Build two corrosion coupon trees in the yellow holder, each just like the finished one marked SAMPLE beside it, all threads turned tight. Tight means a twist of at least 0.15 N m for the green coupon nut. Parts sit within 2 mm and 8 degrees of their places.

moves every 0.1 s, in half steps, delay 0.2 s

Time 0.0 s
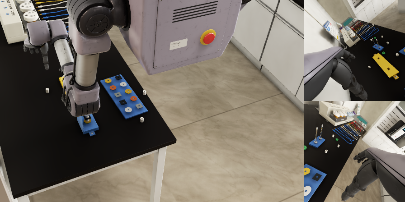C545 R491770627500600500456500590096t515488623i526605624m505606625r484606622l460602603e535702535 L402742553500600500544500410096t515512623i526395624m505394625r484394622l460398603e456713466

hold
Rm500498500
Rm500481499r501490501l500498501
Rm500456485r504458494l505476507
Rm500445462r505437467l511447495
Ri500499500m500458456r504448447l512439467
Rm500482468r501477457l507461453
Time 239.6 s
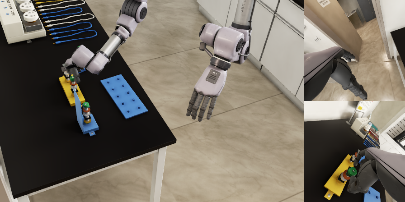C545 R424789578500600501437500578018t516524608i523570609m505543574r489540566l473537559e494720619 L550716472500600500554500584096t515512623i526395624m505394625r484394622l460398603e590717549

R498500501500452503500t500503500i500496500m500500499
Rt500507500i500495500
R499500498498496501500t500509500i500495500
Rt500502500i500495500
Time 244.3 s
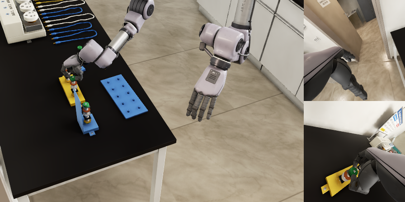C545 R424790578500600499421500561010t512528608i522562610m505544565r488542558l473539552e496721623 L550716472500600500554500584096t515512623i526395624m505394625r484394622l460398603e590717549

R504500499502580499500m500500499l500501499
R504500499502560499500r500501499
R504500502502536499500t511519491
R503502500502516499500
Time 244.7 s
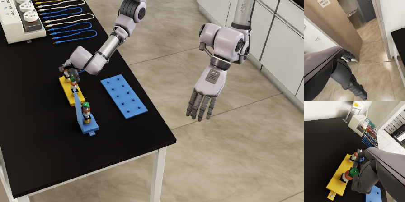C545 R424789578499600500465500594008t508530608i522561610m505545563r488543557l472540551e487716610 L550716472500600500554500584096t515512623i526395624m505394625r484394622l460398603e590717549

R503502500502506499500
hold
hold
hold
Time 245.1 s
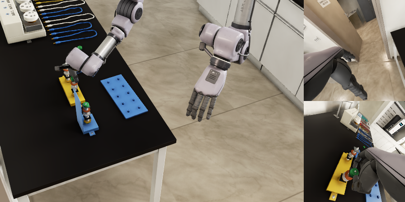C545 R424789578500600500472500596008t508530608i522561610m505545563r488543556l472540551e486716608 L550716472500600500554500584096t515512623i526395624m505394625r484394622l460398603e590717549

Rt513520491i499480488
hold
hold
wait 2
Rt507511496i499489494
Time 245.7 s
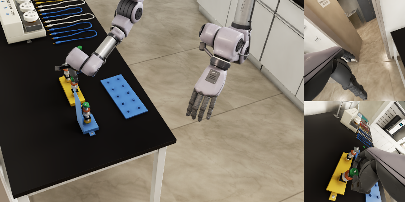C545 R424789578500600500472499596009t509529608i522561610m505545563r488543556l472540551e486716608 L550716472500600500554500584096t515512623i526395624m505394625r484394622l460398603e590717549

Rt499500500i500499500
Rt500499500i500501500
Rt500499500
Rt501499500i500501500
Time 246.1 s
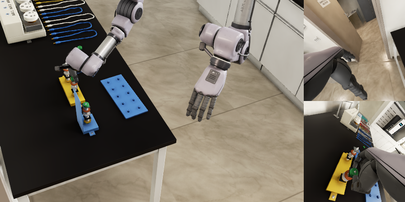C545 R425789578500600500472499596010t508528608i522562610m505545563r488543556l472540551e486716608 L550716472500600500554500584096t515512623i526395624m505394625r484394622l460398603e590717549

Rt501498500i500501500
Rt501494500i501505500m500500501
Rt503491501i501511499m500499505r500498504l500499504
Rt505495500i501508499m500500506r500497506l501498505
Rt504499500i500504500m500500506r500497507l501498506
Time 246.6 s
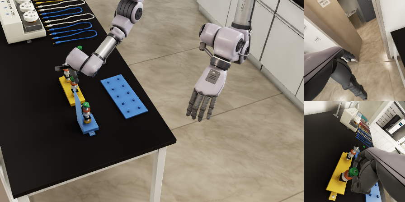C545 R425790578500600500472500596016t510524608i523566610m505545564r488543556l472540551e486716608 L550716472500600500554500584096t515512623i526395624m505394625r484394622l460398603e590717549

Rt503502500m500500506r500499506l500499504
Ri500499500m500499505l500500503
Rl500500502
Rt501500500r500500501
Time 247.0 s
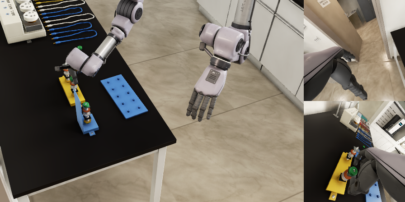C545 R425790578500600500473500596022t514521608i523572610m505544572r489540564l473538558e486715608 L550716472500600500554500584096t515512623i526395624m505394625r484394622l460398603e590717549

hold
hold
hold
R499500498
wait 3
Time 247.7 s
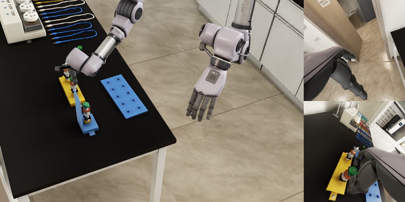C545 R424790578500600500472500596021t516522609i523571610m505543574r489540566l473538559e485715608 L550716472500600500554500584096t515512623i526395624m505394625r484394622l460398603e590717549

R500498503499466498500t500501500i500498500
R497496503499432498500i500499500
R501500504500420500500t500504499i500496499m500500499r500500499l500500499
R498500501498420501500t500499500i500501500m500500501r500500501l500500501
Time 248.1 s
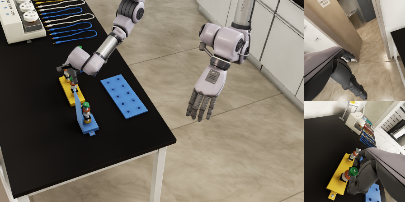C545 R424789578501600500450500586019t516522609i523570610m505543574r489540566l473538559e490718613 L550716472500600500554500584096t515512623i526395624m505394625r484394622l460398603e590717549

R498502501498418501500t500499500
R498502504500422503500t500499500i500499500m500500501r500500501l500500501
R500502503500452503500t500504500i499494500
R500500500t500508500i499491500
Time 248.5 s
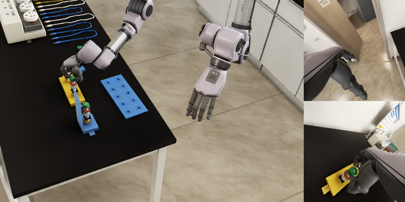C545 R424789578500600501410500543019t516522608i523570609m505543575r489540567l473538560e498721627 L550716472500600500554500584096t515512623i526395624m505394625r484394622l460398603e590717549

Rt500510500i500496500
Ri500495500
Rt500497499i500498499m500500499r500500499l500500499
Rt501498498i500494497m500500497r500500497l500500498
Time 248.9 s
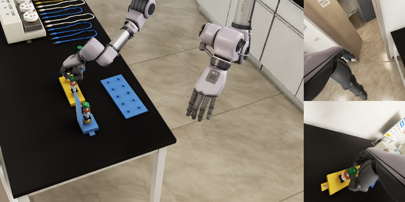C545 R423789578500600500407500537010t515529609i522565610m505543575r489540567l473538560e499722629 L550716472500600500554500584096t515512623i526395624m505394625r484394622l460398603e590717549

Rt501502497i499493496l500500497
Ri500495498m500500497r500500497
Rt501507498i500494498m500500497r500500497l500500498
Rm500500497r500500497l500500498
